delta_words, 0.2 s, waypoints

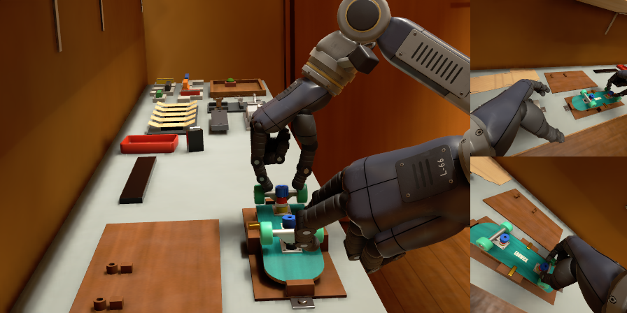R 55 264 864, 0 100 1, -100 1 -8, 13, tips 15 27 124, 15 67 126, 7 44 73, -10 39 64, -22 39 59. L 111 210 540, -3 71 71, 100 0 4, 92, tips 15 7 124, 24 -100 125, 7 -100 126, -10 -40 66, -22 -39 59. Base. Camera 331, -1 26 97, 100 3 0

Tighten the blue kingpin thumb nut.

R down 1 tipnear 1 ccw 27 close 1t500500500i499499500m500500500r500499499l500500500 L right 0 tipright 1 open 1t500500500i500500500r500500500l500500500 B500500500
